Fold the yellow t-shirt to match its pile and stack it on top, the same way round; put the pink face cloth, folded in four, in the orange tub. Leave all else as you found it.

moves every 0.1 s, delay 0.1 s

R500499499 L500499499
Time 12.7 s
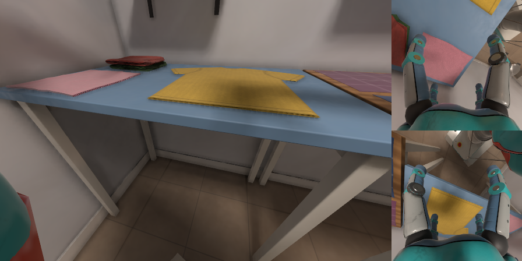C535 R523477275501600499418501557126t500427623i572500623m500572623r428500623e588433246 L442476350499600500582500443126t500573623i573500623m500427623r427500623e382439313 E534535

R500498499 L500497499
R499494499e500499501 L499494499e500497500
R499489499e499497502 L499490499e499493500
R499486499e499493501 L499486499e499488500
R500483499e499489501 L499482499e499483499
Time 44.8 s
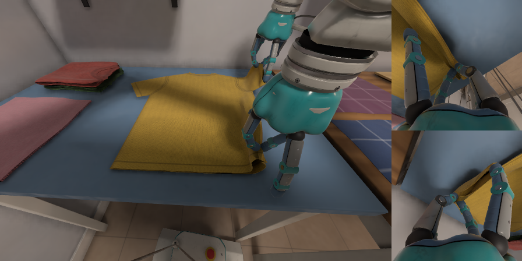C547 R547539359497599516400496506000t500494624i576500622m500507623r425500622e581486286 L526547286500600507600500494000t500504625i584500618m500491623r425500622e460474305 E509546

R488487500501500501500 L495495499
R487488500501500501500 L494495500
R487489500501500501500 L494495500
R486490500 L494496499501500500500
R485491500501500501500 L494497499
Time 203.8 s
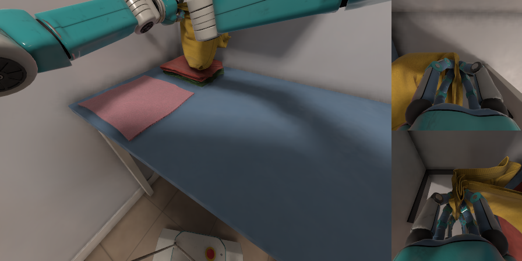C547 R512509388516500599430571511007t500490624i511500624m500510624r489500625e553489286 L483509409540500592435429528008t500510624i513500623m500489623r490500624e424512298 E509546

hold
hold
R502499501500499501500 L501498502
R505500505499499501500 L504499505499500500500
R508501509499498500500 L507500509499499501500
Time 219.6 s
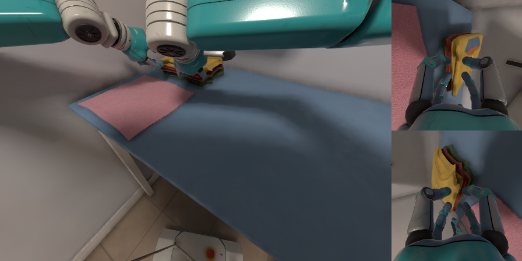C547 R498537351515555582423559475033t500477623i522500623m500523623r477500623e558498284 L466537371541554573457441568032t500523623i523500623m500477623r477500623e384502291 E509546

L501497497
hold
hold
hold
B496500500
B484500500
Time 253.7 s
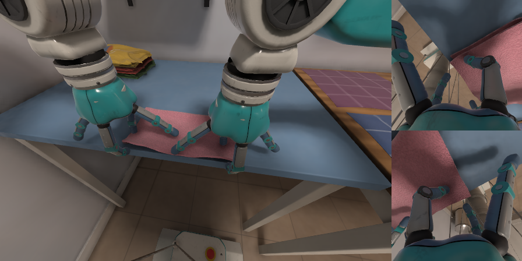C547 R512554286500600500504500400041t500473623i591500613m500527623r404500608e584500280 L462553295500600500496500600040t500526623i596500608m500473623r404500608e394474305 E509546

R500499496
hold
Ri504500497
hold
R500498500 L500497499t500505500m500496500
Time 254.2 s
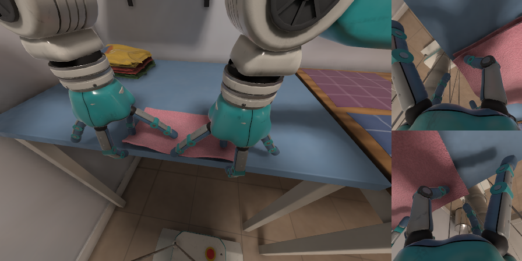C547 R512554285500600500504500400041t500473623i590500614m500527623r404500608e584501280 L462554294500600500496500600040t500526623i596500608m500473623r404500608e394475305 E509546

R500494500i503500497 L500490500500499500500m500495500
R501490500i503500497 L500484501500498500500
R503487500i503500497 L500485502500494500500t500502500
R505485500500501500500i502500498 L500490503500490500500m500499500
R510487501500502500500 L500493505500487500500
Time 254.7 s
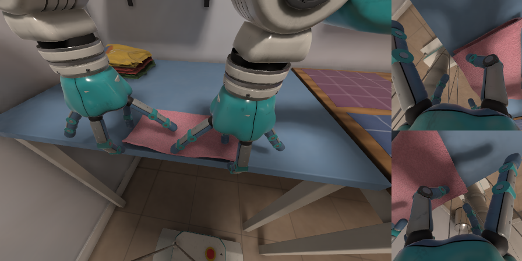C547 R513549285500600500504500400041t500473623i593500612m500527623r404500608e585498281 L462548295500600500489500599050t500531623i596500608m500468623r404500608e393471305 E509546

R516489502500503500500 L499494506500485500500
R521491503500503500500i504500496 L498495507500484500500
R525492503500503500500 L497496507500484500500
R528493503500504500500 L496497507500484500500
R529494504500504500500 L497497507500484500500
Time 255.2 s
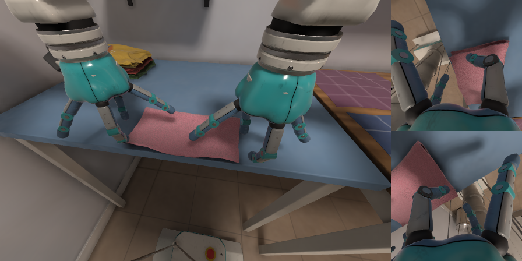C547 R524545287500600500498500400041t500473623i592500612m500527623r404500608e597495277 L461546299500600500461500592050t500532623i596500608m500468623r404500608e391471304 E509546

R529494504500503500500 L497498508500483500500
R528494504500503500500 L498498508500484500500
R527494503500503500500 L498498507500484500500
R526494502500502500500 L498499506500484500500
R525493503500502500500 L499499506500484500500
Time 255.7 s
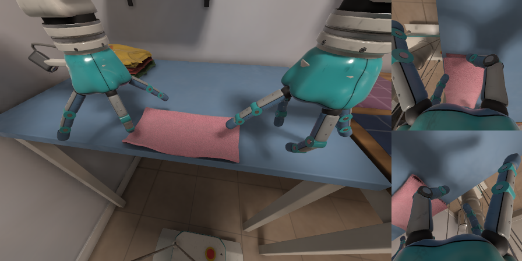C547 R539542289500600500492500400041t500473623i592500612m500527623r404500608e610490270 L459546303500600500435500576050t500532623i596500608m500468623r404500608e390471303 E509546

R525493503500502500500 L499499506500484500500
R525494503500502500500 L500500506500484500500
R525494503500503500500 L500501506500483500500
R525494502 L500501506500484500500
R526494503500502500500 L499501506501484500500
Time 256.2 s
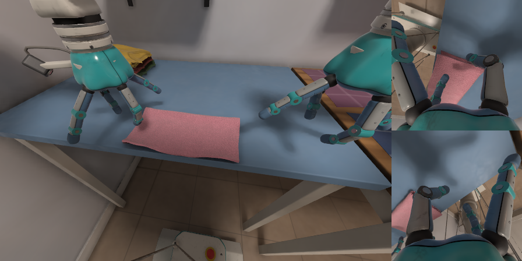C547 R553539291499600500487500401041t500473623i592500612m500527623r404500608e621485262 L459547307500600500415500552050t500532623i596500608m500468623r404500608e390473303 E509546

R526494503500502500500 L500501506501484500500
R525494502500503499500 L500502505500484500500e502500501
R522495502 L500502505500486500500
R519496502500502500500 L501502504500488500500
R515497501 L501502503500491500500
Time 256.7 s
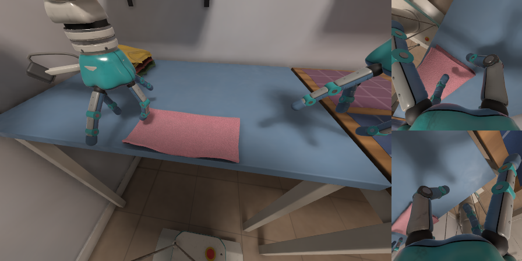C547 R566537292500600500484500401041t500473623i592500612m500527623r404500608e628481254 L459548310500600500403500526050t500532623i596500608m500468623r404500608e390474303 E509546

R510497501 L500500502500494500500
R505498500 L500499501500497500500
hold
L500499499
hold
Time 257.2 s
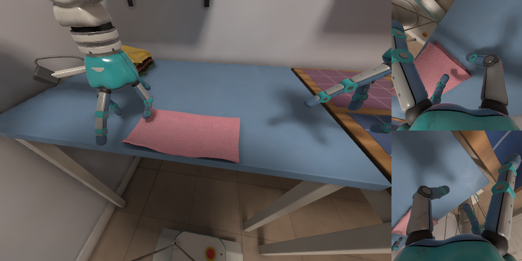C547 R570537292500600500483500402041t500473623i592500612m500527623r404500608e630480252 L459549311500600500402500518050t500532623i596500608m500468623r404500608e391474303 E509546

hold
L500501499500499498500
L501503499500499497500
L501504498500500497500
L502504498499500497500
L502505498499500497500
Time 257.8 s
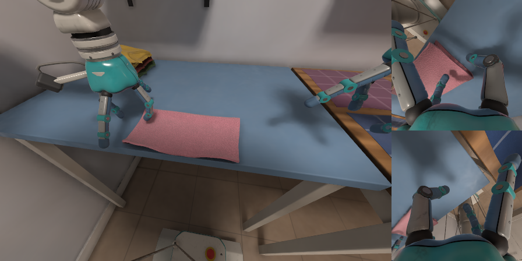C547 R570537292500600500483500402041t500473623i592500612m500527623r404500608e630480252 L460551311504600500402504517050t500532623i596500608m500468623r404500608e389476303 E509546

L501504499500500497500
L500502499500500498500
hold
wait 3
L500500499
L500501499
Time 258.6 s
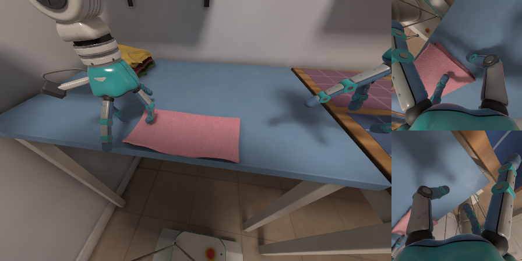C547 R570537292500600500483500402041t500473623i592500612m500527623r404500608e630480252 L461553311507600499402507517050t500532623i596500608m500468623r404500608e388477302 E509546

L500502499
L500501500
L501501500
L501501499
L500501499
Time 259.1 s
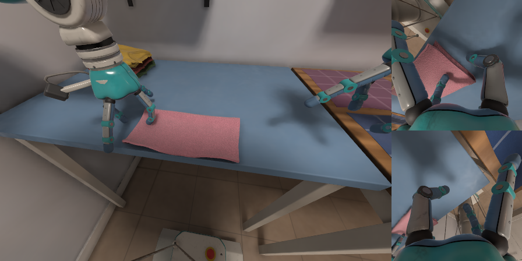C547 R570537292500600500483500402041t500473623i592500612m500527623r404500608e630480252 L461554311507600499402507517050t500532623i596500608m500468623r404500608e389478302 E509546

L500501499
L500501500
L500501500
L500501499
L500502499
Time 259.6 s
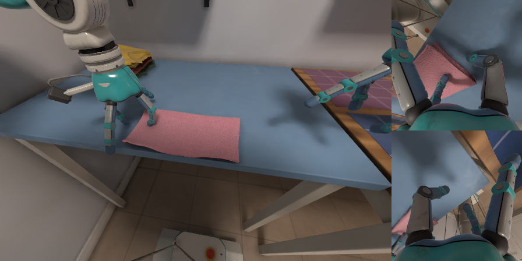C547 R570537292500600500483500402041t500473623i592500612m500527623r404500608e630480252 L461555311507600499402507517050t500532623i596500608m500468623r404500608e389479302 E509546

L500502499
hold
hold
Lt500495500m500504500
L501501499
L503501499
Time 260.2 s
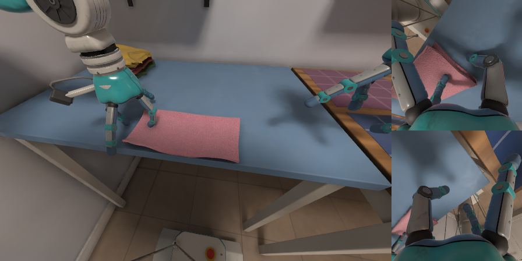C547 R570537292500600500483500402041t500473623i592500612m500527623r404500608e630480252 L461556311507600499402507517047t500530623i596500608m500469623r404500608e389480302 E509546

L503500499t500496500m500504500
L503500499t500496500m500504500
L503500499t500496500m500503501
L503500499t500496500m500503501
L503500499t500496500m500503501
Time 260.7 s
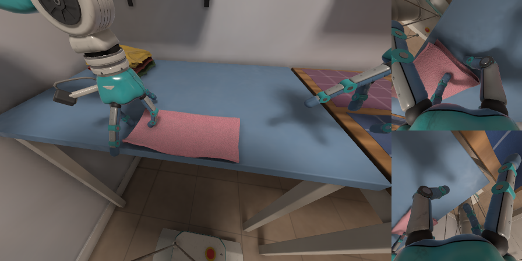C547 R570537292500600500483500402041t500473623i592500612m500527623r404500608e630480252 L463556310507600499402507517035t500524623i596500608m500475622r404500608e390480302 E509546

L503500499t500496500m500503501
L503500499t500496500m500503501
L503501499t500496500m500503501
L503501499t500496500m500502501
L502501499t500496500m500502501
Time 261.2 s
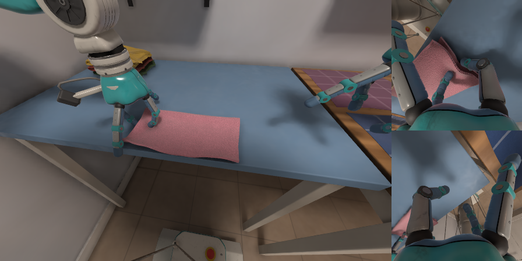C547 R570537292500600500483500402041t500473623i592500612m500527623r404500608e630480252 L465556310507600499402508517021t500518623i596500608m500483622r404500608e392481303 E509546

L502501499t500496500m500502501
L502501499t500496500
Lt500496500m500501502
Lt500495500m500501502
Lt500495500m500501502
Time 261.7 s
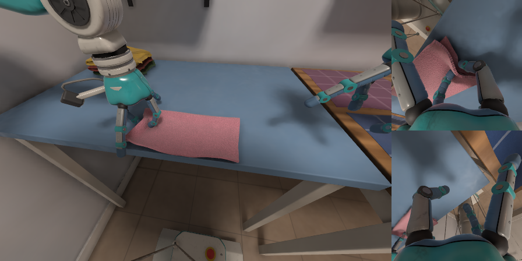C547 R570537292500600500483500402041t500473623i592500612m500527623r404500608e630480252 L466556310507600499402508517011t500512623i596500608m500487621r404500608e393481304 E509546

L499502499t500495500m500502502
Lt500494499m500498501
Lt500493499
L499502500t500493499
Lt500497499m500499501
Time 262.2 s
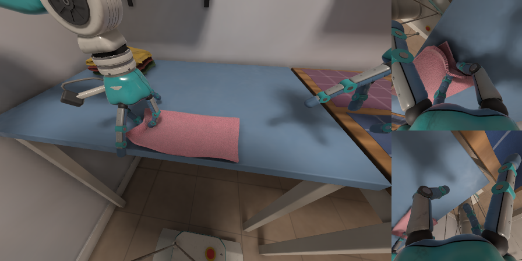C547 R570537292500600500483500402041t500473623i592500612m500527623r404500608e630480252 L466556310508600499402508517007t500508624i596500608m500488622r404500608e393481304 E509546

Lt500489493i499500501m500513494r502500502
Lt500481486i497500503m500525484r505500504
Lt500475481i495500504m500532476
L499501499t500476481i495500504r505500504
Li495500504r505500504
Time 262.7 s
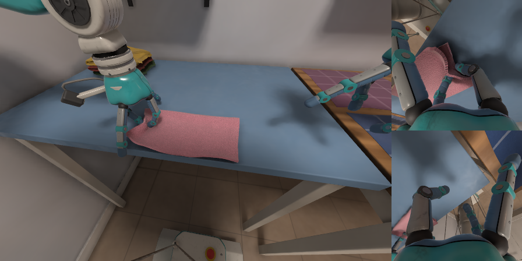C547 R570537292500600500483500402041t500473623i592500612m500527623r404500608e630480252 L466556310507600499402507517002t500505623i593500611m500490621r408500612e393481304 E509546

Li495500504m500529478r505500504
Lt500477482i494500504r506500504
L500497499i494500504r506500504
L501495499i494500504r506500504
L502492499500500501500i494500503r506500503
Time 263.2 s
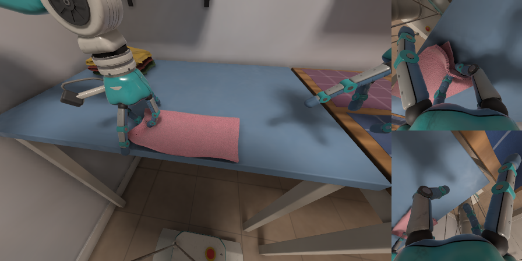C547 R570537292500600500483500402041t500473623i592500612m500527623r404500608e630480252 L466556310507600499402507517001t500505623i585500616m500490621r415500617e393481304 E509546

L503488498i494500503r506500503
L505485498500500501500i494500503r505500503
L505485498500500501500i496500502r505500502
L506486498500500502500i496500502r504500502
L507486498
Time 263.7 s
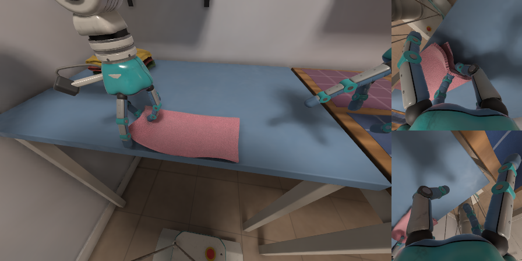C547 R570537292500600500483500402041t500473623i592500612m500527623r404500608e630480252 L468550309506600499402506517001t500505623i578500620m500490621r422500621e395478305 E509546

L509487498501500501500
L510487498501500501500
L510488498500500501500
L511489498500500501500
L511490497500500501500
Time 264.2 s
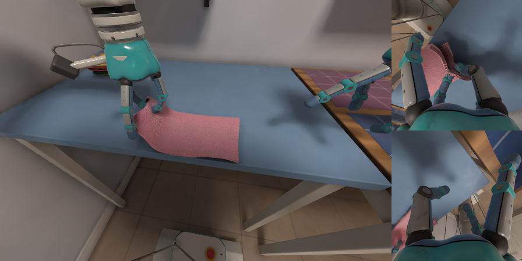C547 R570537292500600500483500402041t500473623i592500612m500527623r404500608e630480252 L473543308503600499402503517001t500505623i576500621m500490621r425500622e401475308 E509546

L509492497500500501500
L506495498
L502497499
hold
hold
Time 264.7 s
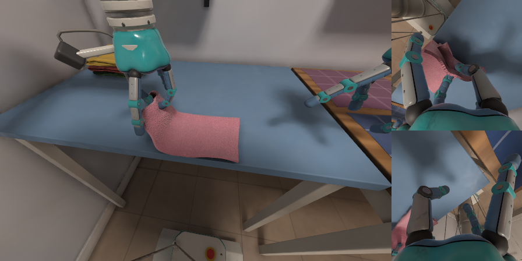C547 R570537292500600500483500402041t500473623i592500612m500527623r404500608e630480252 L476541308502600499401502517001t500505623i576500621m500490621r425500622e404474309 E509546

L502497499
L506495498
L510493498
L512492497501500501500
L515491497
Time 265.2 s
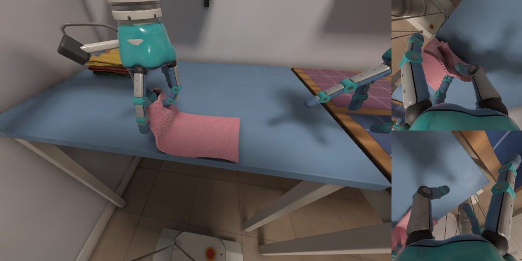C547 R570537292500600500483500402041t500473623i592500612m500527623r404500608e630480252 L480538307501600500401501517001t500505623i576500621m500490621r425500622e408473310 E509546

L517492496500500501500
L518494496
L518496496
L518498496
L518500496
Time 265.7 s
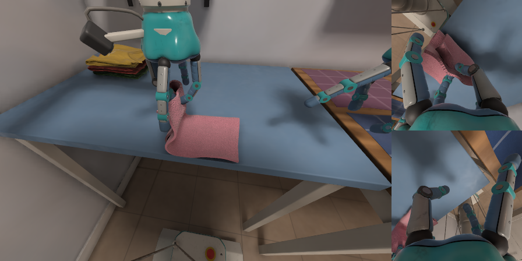C547 R570537292500600500483500402041t500473623i592500612m500527623r404500608e630480252 L489536306500600500401500517001t500505623i576500621m500490621r425500622e416473312 E509546

L519501496
L519503497
L518504497
L517505496
L516506496
